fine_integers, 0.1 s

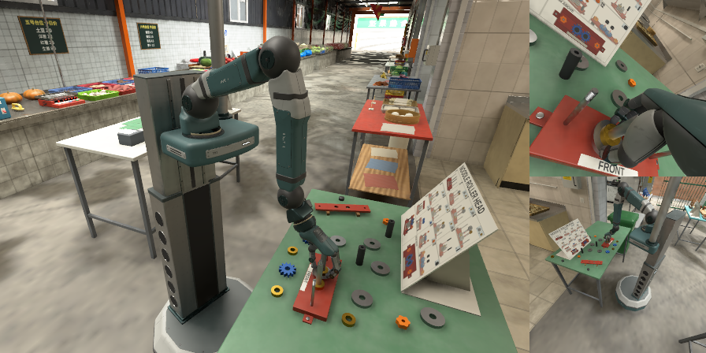R 535 47 44, 0 0 -100, 100 7 0, 37, tips 15 20 124, 24 73 125, 6 72 125. Base. Camera 855 -537 652, -62 65 -44, 72 69 1
53531,4651,4439,21461,22926,15,3662,1487,2049,12444,2363,7268,12528,625,7155,12514,0,0,0

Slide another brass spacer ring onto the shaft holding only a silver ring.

53534,4661,5828,21461,22952,15,3828,1501,2013,12447,2381,7371,12542,623,7313,12519,1,0,0
